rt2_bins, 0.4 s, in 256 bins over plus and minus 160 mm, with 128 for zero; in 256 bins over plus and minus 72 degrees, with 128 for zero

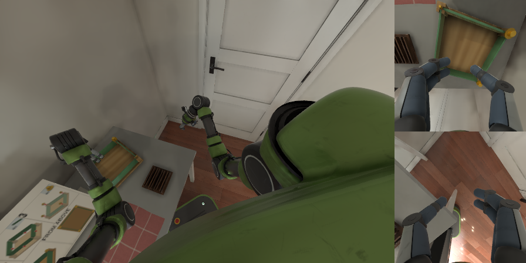R 570 -236 931, 23 0 -97, 9 -100 2, 50, tips 0 -34 146, 12 33 147, -12 33 147. L 584 295 1011, 0 -2 -100, 80 60 -2, 37, tips 0 28 146, 12 -26 146, -12 -27 147. Base. Camera 95 -35 1656, 47 -27 -84, -50 -87 0

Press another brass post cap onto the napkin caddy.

0 128 128 128 128 128 128 153 128 128 128 128 128 128 128 128 128 80 142 146 129 127 135 180 128 128 128 128 128 128 128 128 128 128 128 128
